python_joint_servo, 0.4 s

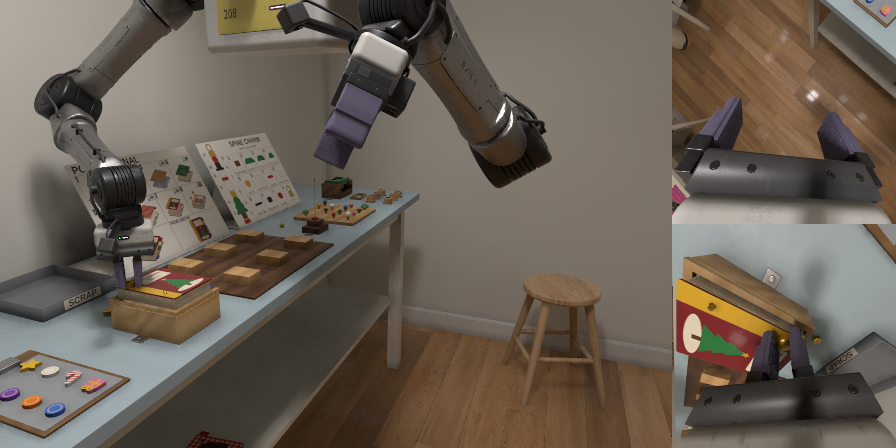R joints 39 35 -96 104 39 -71 -156, 308 -130 101, 0 0 -100, 84 -54 0, 17. L joints -18 29 26 143 42 -94 144, 330 380 384, 55 -8 -83, -63 -70 -34, 94. Torso joints 682. Base. Camera 758 720 443, -75 -61 -26, -63 78 -1
right.servo_j([0.682, 0.604, -1.668, 1.815, 0.673, -1.238, -2.727])
right.gripper.move(0.017)
left.servo_j([-0.322, 0.505, 0.448, 2.496, 0.739, -1.641, 2.514])
left.gripper.move(0.094)
torso.move(0.682)
base.move(0.000, 0.000, 0.000)

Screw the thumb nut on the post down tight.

right.servo_j([0.579, 0.606, -1.534, 1.817, 0.625, -1.297, -2.294])
right.gripper.move(0.000)
